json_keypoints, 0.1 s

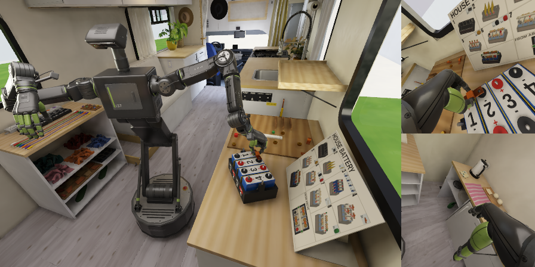R 381 -210 382, 0 -1 -100, 92 39 0, 96, tips 15 -12 123, 21 106 124, 4 106 125, -13 107 122, -28 104 102. L 258 664 139, 0 0 -100, 26 -97 0, 5, tips 15 -34 124, 15 -63 125, 6 -45 63, -10 -43 56, -22 -41 51. Base. Camera 949 479 726, -82 -10 -56, -7 100 -7
{"right": {"points": [380.3, -209.1, 501.7, 327.3, -232.8, 381.7, 434.0, -187.4, 381.6], "thumb": [15.0, -12.1, 123.1], "index": [21.1, 105.7, 124.2], "middle": [4.0, 106.3, 125.3], "ring": [-12.5, 106.7, 121.6], "little": [-28.1, 104.4, 102.2]}, "left": {"points": [257.8, 664.0, 259.4, 261.0, 652.3, 139.4, 254.5, 676.7, 139.5], "thumb": [15.2, -33.7, 124.0], "index": [15.2, -63.3, 125.0], "middle": [6.4, -44.6, 62.7], "ring": [-10.0, -43.2, 55.6], "little": [-21.7, -41.4, 51.0]}, "base": [0.0, 0.0, 0.000]}

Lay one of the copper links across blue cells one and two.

{"right": {"points": [380.1, -209.1, 501.7, 327.2, -232.8, 381.7, 434.0, -187.4, 381.7], "thumb": [14.9, -12.0, 123.1]}, "left": {"points": [257.4, 664.2, 254.9, 260.0, 655.1, 134.9, 254.9, 674.4, 135.0], "thumb": [16.3, -49.1, 119.0], "index": [17.4, -48.3, 120.3], "middle": [6.4, -44.2, 63.0], "ring": [-10.2, -43.5, 55.4], "little": [-21.1, -40.9, 51.4]}, "base": [-0.1, 0.0, 0.000]}
